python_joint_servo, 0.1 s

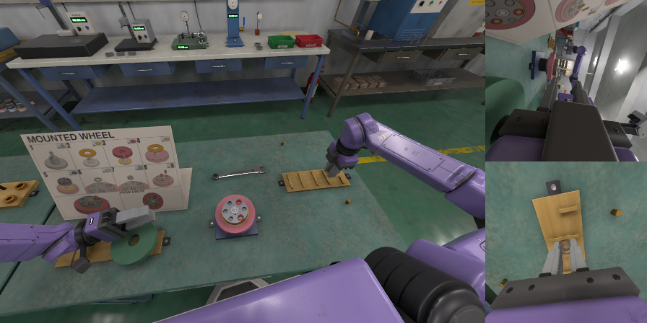R joints 130 93 48 113 53 108 84, 410 -443 61, 0 0 -100, -99 12 0, 18. L joints 139 34 -16 121 89 -100 -46, 371 195 127, 10 -100 0, 0 0 100, 32. Torso joints 733. Base. Head -14 50. Camera 124 -19 584, 62 -16 -77, -25 -97 0
right.servo_j([2.276, 1.622, 0.830, 1.981, 0.922, 1.884, 1.459])
right.gripper.move(0.018)
left.servo_j([2.423, 0.597, -0.285, 2.120, 1.556, -1.746, -0.796])
left.gripper.move(0.032)
torso.move(0.733)
base.move(0.000, 0.000, 0.000)
head.move(-0.251, 0.879)

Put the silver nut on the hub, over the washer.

right.servo_j([2.283, 1.596, 0.839, 2.092, 0.940, 1.894, 1.238])
right.gripper.move(0.013)
left.servo_j([2.424, 0.597, -0.286, 2.121, 1.556, -1.746, -0.796])
